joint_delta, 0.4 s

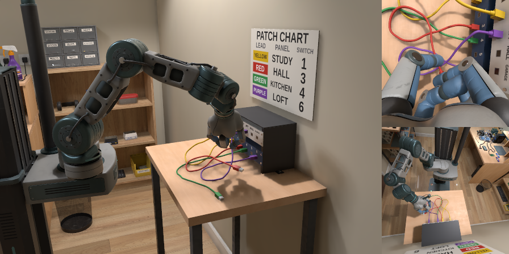R joints 79 -60 31 88 -51 46 53, 550 -108 965, 20 50 -84, 88 -46 -7, 17, tips 0 -18 158, -15 0 129, 0 18 158, 23 0 97. Torso joints 563. Base. Camera 233 -1149 1372, 18 94 -30, 98 -20 -4

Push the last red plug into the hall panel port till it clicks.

R373662590372315611487501i497500497m500500500r501500502 B500500500
